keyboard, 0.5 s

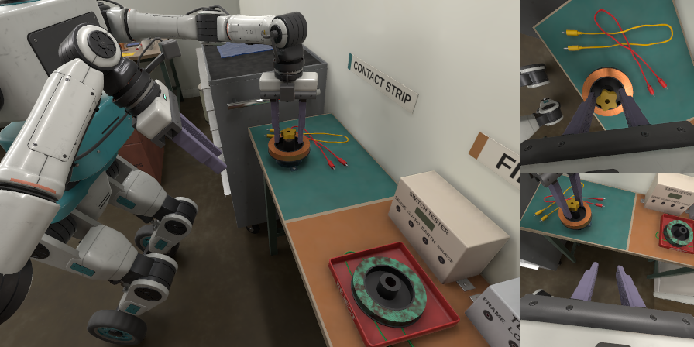R -111 319 433, 50 85 15, 30 0 -96, 39. L 47 399 620, 0 100 0, 99 0 -16, 50. Base. Camera 1176, -5 64 77, 100 7 0

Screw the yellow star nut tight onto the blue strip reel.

L> q58
